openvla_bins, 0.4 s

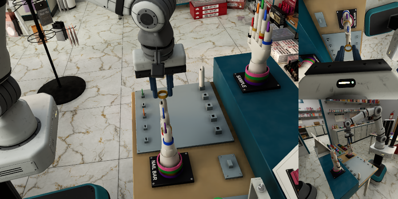R 32 -20 694, 10 67 73, -99 13 3, 25. Camera 649, -12 -79 -60

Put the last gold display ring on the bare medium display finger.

128 132 130 129 127 127 46
